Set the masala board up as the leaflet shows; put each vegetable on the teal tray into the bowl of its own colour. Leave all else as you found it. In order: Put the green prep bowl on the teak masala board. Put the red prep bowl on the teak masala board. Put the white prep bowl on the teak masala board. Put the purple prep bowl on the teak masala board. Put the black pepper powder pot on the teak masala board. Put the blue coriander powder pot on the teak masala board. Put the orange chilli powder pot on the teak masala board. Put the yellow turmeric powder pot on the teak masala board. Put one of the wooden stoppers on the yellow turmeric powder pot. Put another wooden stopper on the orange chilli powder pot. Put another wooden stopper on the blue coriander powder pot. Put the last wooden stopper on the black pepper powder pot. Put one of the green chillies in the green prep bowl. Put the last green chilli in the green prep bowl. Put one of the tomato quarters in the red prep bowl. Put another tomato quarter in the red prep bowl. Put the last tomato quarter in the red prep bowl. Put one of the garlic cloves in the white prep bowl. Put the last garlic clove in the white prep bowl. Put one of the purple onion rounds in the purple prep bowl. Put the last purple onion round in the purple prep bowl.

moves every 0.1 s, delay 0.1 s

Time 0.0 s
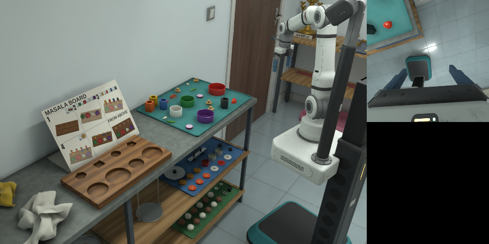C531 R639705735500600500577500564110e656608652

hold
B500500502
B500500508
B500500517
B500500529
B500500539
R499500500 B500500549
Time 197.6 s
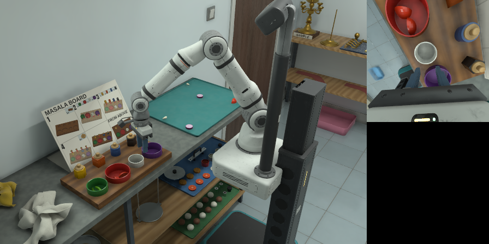C531 R458737587500600499445501583040e531620599

R545501556501495499500
R544501556500494499500
R544501556500494499500
R544501556501494500500
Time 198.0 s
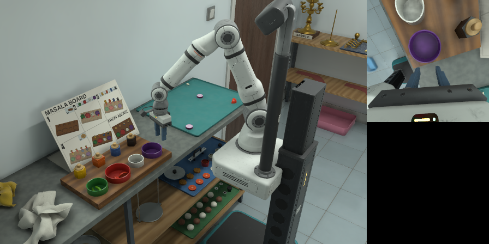C531 R477737610500600499438501579040e544613609

R544501555501494500500
R544501556501493500500
R544501556501493499500
R544501556501494499500
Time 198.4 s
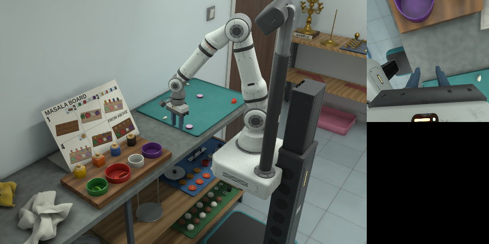C531 R496737634499600499431500573040e556609616

R544500556501494499500
R544500557501493499500
R544501557501493499500
R544501557501494499500
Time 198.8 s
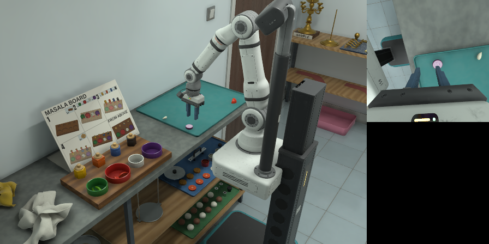C531 R515737657500600499425500566040e564608621

R545501557501494500500
R545501557501494500500
R544501557501494499500
R544500557501494499500
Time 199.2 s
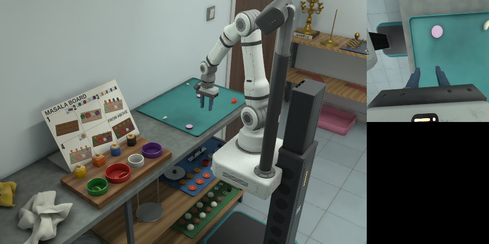C531 R534738680499600499419500559040e568609630

R544500557501494499500
R545501557501495499500
R545502557501495499500
R545503557501495499500
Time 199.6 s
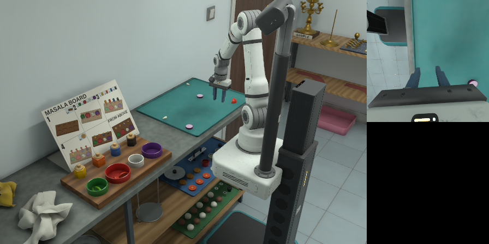C531 R553738704499600499415500552040e572612642

R544506557501496499500
R542509554501497499500
R535514545501498499500
R526517533501498499500
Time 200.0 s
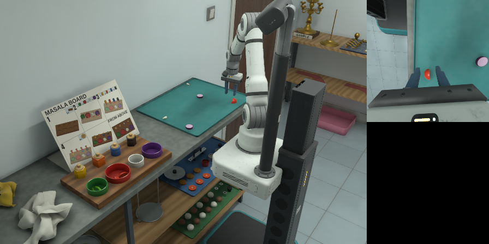C531 R571740727500600499412500547040e578619658

R513516519
R504512508
R501506502
R500502500500500500500
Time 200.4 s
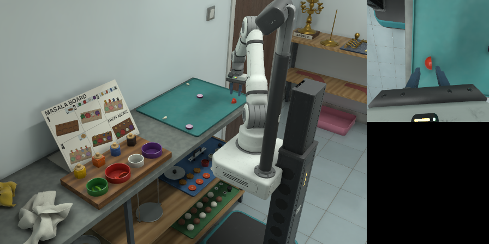C531 R578747735500600500411500546040e580625667

R500501500
hold
hold
hold
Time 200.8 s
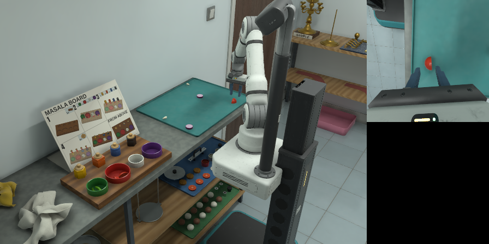C531 R578747735500600500411500546040e580625667

R500508500500501500500
R499517500500502500500
R499522500
R499521500501500500497
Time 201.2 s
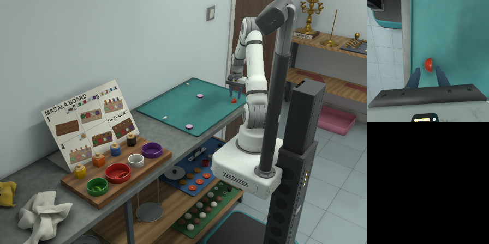C531 R578752736500600500412500547040e580627669

R500517499501500500496
R500511500
R500506500500500500497
hold
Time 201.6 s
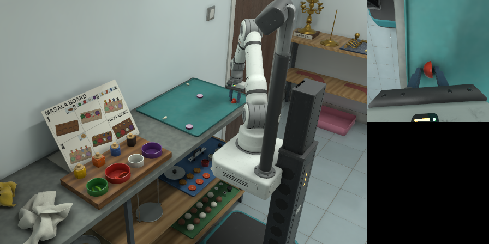C531 R578758736500600500412500547033e580630673

R500499500500500500497
hold
R500500500500500500497
hold
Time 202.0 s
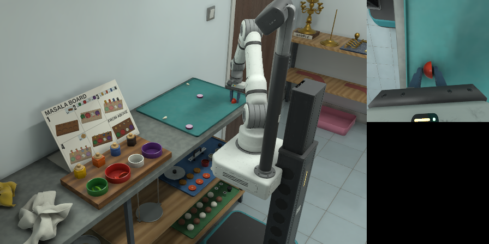C531 R578759736500600500412500547027e580630673

R500500500500500500497
hold
R500499500500500500497
hold
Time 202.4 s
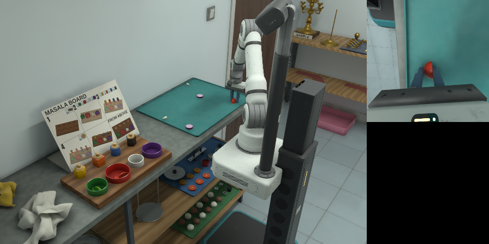C531 R578759736500600500412500547021e580630674

hold
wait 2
R500495500
R499490499
R494484493500501500500
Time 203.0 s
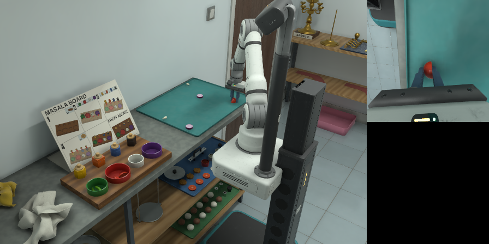C531 R577757736500600500412500547021e580630673

R486481486500503500500
R473481473500505500500
R462484462500507500500
R455488455500509500500
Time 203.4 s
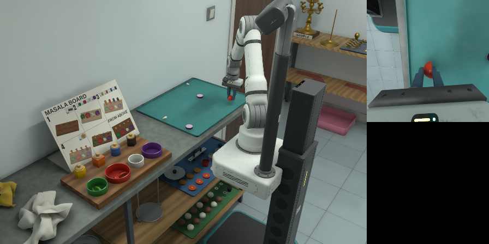C531 R569750727500600500415500552021e577624666

R452492453499510500500
R451495452499512501500
R451496452500513501500
R451496451500513500500
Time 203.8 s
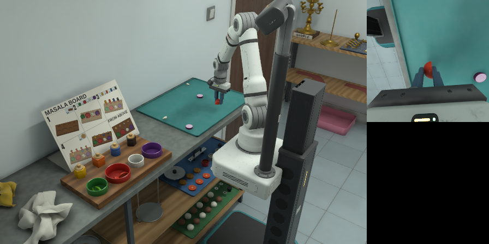C531 R549747707500600500424500565021e569617652

R451496451499514500500
R451496451499515501500
R451496451499515501500
R451496451500516501500
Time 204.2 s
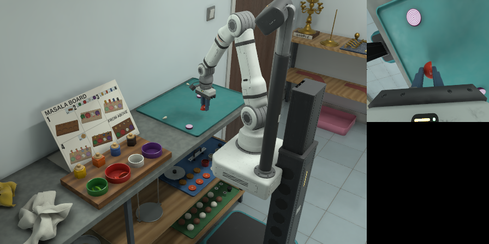C531 R528745687501600500439500579021e562613640

R452497450500516501500
R452497450499517501500
R453496449499517501500
R453496448499517501500
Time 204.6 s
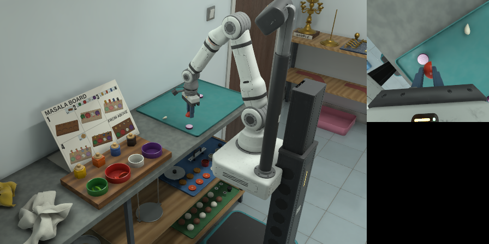C531 R508743666501600501460500592021e555612631

R454496447499517501500
R455497447499517500500
R455497447499517500500
R456496446499517501500
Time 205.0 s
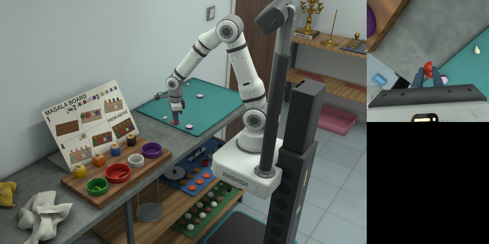C531 R489742644501600501483499599021e548613622

R457496445499517501500
R457496445499516501500
R457497445499516501500
R458497444499515500500
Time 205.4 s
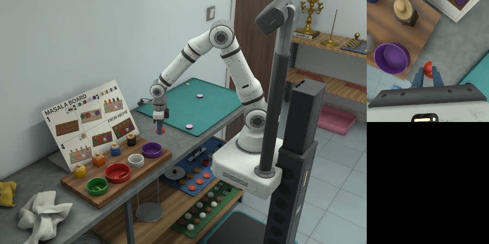C531 R471740621500600501507499600021e539616614

R459496443499515500500
R459496443499514501500
R459496443499514501500
R459497443500513500500
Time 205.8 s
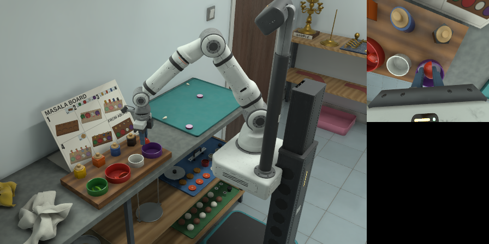C531 R454739597500600500528500596021e529621604

R458499443500512500500
R459501444499511501500
R460503445499509501500
R465509452499507500500
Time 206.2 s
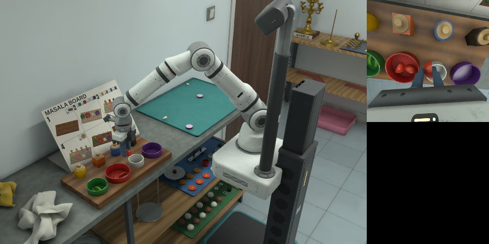C531 R437738573500600500545500590021e517631593

R472516461499505500500
R483520477499503501500
R493520491
R498513499
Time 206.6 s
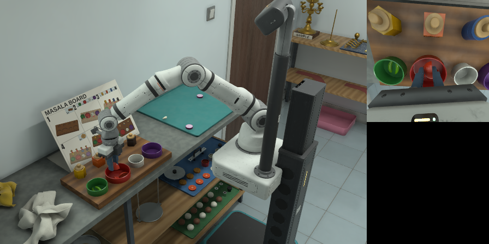C531 R427745559501600500550500586021e507644584

R500505501
hold
hold
hold
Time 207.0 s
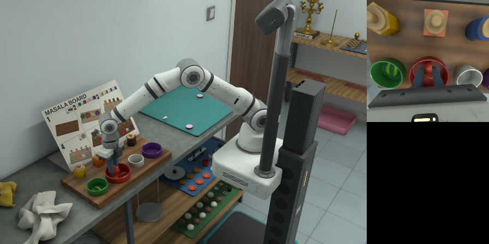C531 R427747559500600499550500586021e506645584

R500502500
R500504500
R500505500
R500505500
R500505500
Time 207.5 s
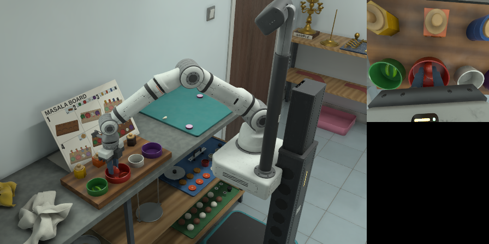C531 R427749559500600499550500587021e506646584

R500505500
R500505500
R500505500
R500505500
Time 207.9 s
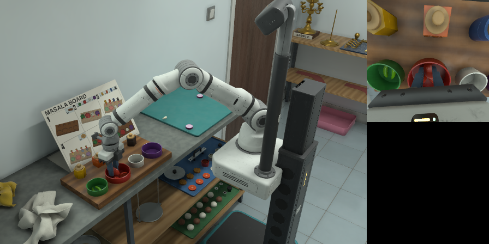C531 R427751559500600499550500587021e505647584

R500505500
R500505500
R500505500
hold
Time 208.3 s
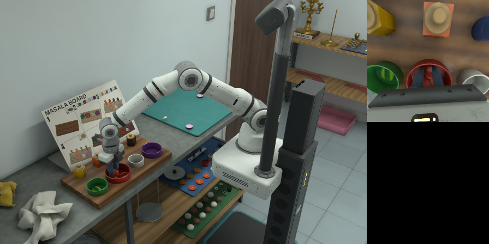C531 R427753559500600499550501587021e504648583

hold
hold
R500500500500500500507
hold
hold
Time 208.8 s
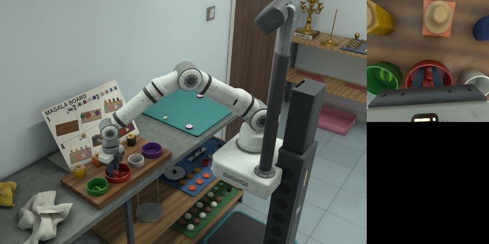C531 R427754559500600499550501587021e504648583

hold
hold
hold
R501492500
R501484500
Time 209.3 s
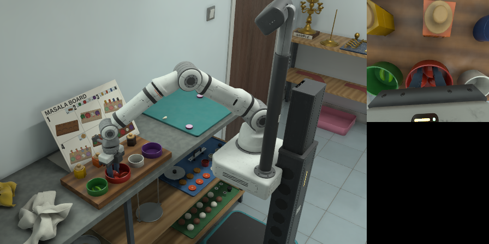C531 R427754559500600499550501587028e504648583

R500476500
R501473502500500500503
R507473512501498500500
R515476525501495500500
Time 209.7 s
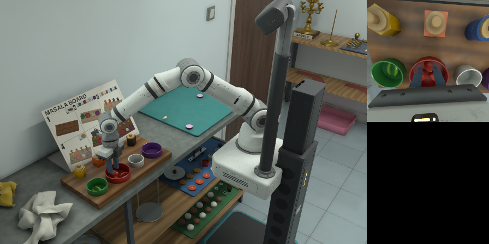C531 R427745560500600499550501587028e507644584

R523482540500491500500
R528490551500488499500
R531496556500485499500
R532499557500484500500
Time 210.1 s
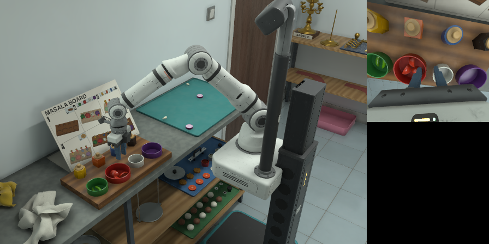C531 R436738575500600500539500592031e515633593

R532501558500482500500
R531502558501481500500
R529502559501480500500
R528502559501480499500
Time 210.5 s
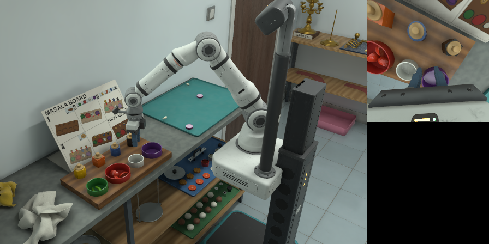C531 R450738599499600499514501599031e525624604

R526502560500479499500
R523502561500479500500
R521502562501479500500
R520502563501480500500
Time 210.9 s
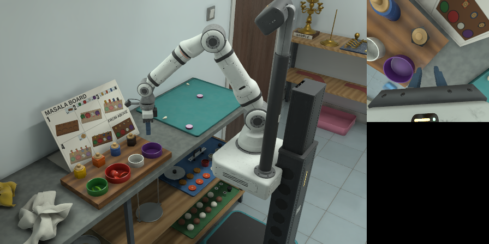C531 R461739625500600499484501599031e531620615

R518502563501480500500
R516502564501481500500
R515503564501482500500
R514505564501484499500
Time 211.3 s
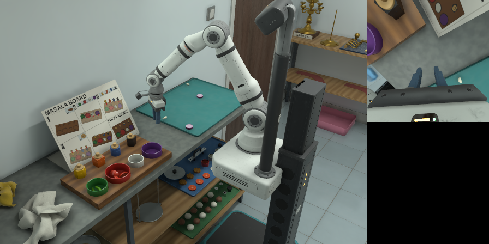C531 R469740651499600499456500590031e535620626

R514508563501486499500
R512511559501488500500
R510515546501492500500
R506518532501495500500
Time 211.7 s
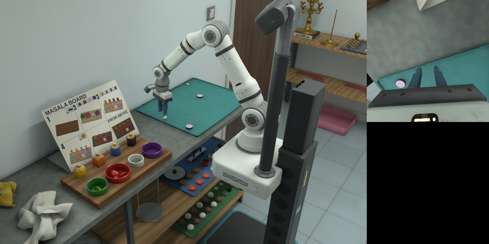C531 R475743677500600499438501578031e534624639

R502515516
R501511506
R500505500
R500502499500500500500
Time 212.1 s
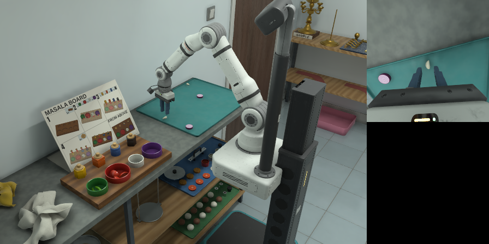C531 R477749686500600500434500575031e532627645

hold
R500500500
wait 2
R500506500500502500500
R500513499500504500500
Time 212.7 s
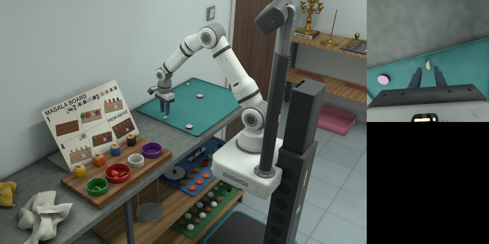C531 R477750686500600500434500575031e532628645

R500517499
R500516500500501500497
R500513500500500500496
R500509500
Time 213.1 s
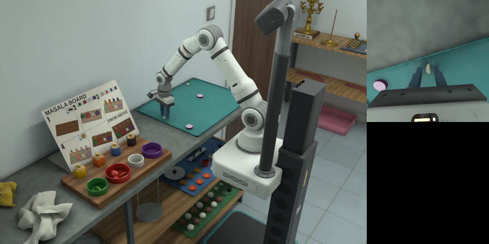C531 R477756686500600500437500578029e529631647

R500504500500500500497
hold
R500499500500500500497
hold
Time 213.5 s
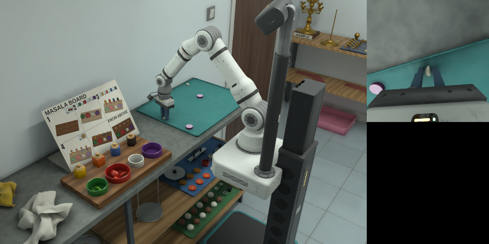C531 R477758686500600500437500578024e528632648

R500500500500500500497
hold
R500500500500500500497
hold
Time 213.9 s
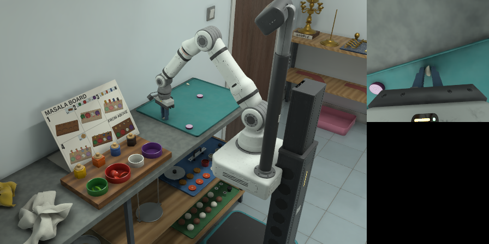C531 R477759686500600500437501578018e528632648

R501500499500500500497
hold
R500499500500500500497
hold
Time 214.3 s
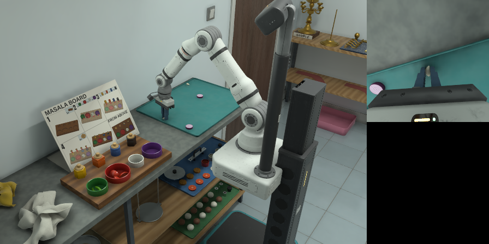C531 R477759686500600500437501578012e528632648

hold
hold
R500495500
R500489499
R499481495500501500500
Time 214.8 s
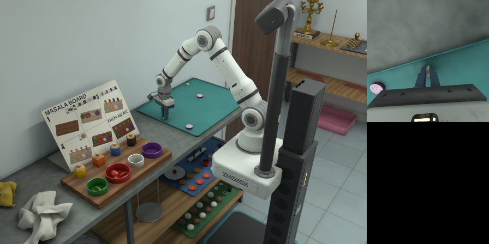C531 R477758686500600499437501578010e528631648

R497476487500502500500
R493473470500504500500
R489474452500506500500
R485479440500507500500
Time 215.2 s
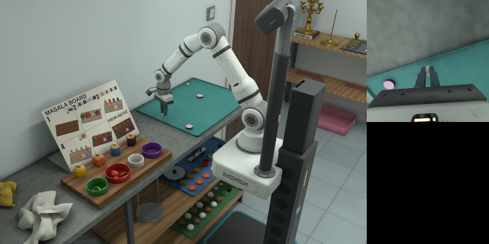C531 R475748680500600500440500580010e532626642

R484485436500508500500
R484490435500509500500
R483493434499510500500
R483495433499511500500
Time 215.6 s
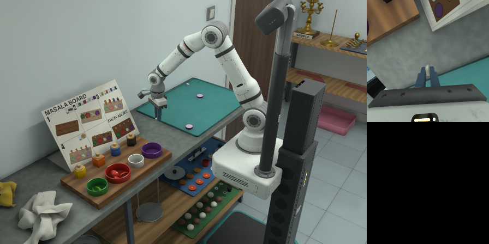C531 R468741654500600501449500586010e533621627

R483496433499511500500
R483496433499511500500
R483496433499511500500
R483497433500510500500
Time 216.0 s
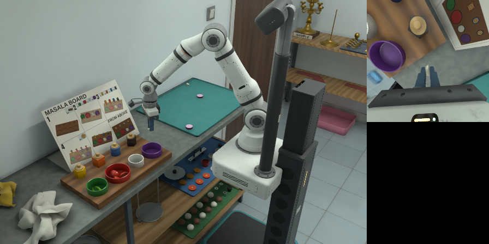C531 R461739625500600500464500593010e531620615

R483498433500509500500
R483500433499508500500
R483503435499508500500
R485510444499506500500
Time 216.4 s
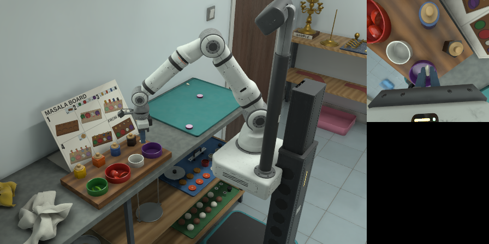C531 R454738597500600501477499597010e527622603

R488517456499504501500
R493523475
R497527491
R499527499
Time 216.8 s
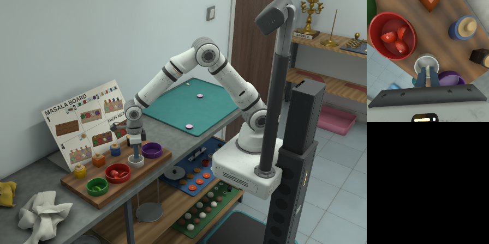C531 R449745578500600500483500599010e521628594

R500523501
R500513500
hold
hold
